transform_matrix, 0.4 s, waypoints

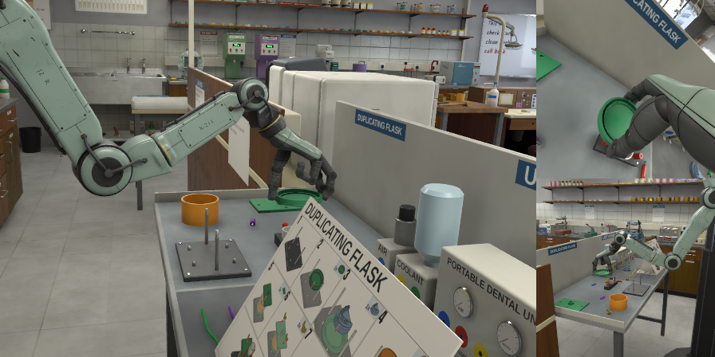R 516 -450 125, 1 -1 -100, 47 -88 2, 105, tips 19 -6 148, 30 118 151, 8 117 150, -13 52 67. Base. Camera -638 -717 465, 93 28 -25, 29 -96 3
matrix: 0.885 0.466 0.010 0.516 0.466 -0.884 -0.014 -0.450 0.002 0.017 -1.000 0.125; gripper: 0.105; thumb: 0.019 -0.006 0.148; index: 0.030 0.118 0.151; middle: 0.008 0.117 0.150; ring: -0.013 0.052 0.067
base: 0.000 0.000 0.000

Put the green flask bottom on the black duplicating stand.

matrix: 0.860 0.510 0.010 0.383 0.510 -0.860 -0.008 -0.352 0.004 0.011 -1.000 0.131; gripper: 0.090; thumb: 0.019 0.014 0.151; index: 0.030 0.114 0.152; middle: 0.008 0.107 0.150
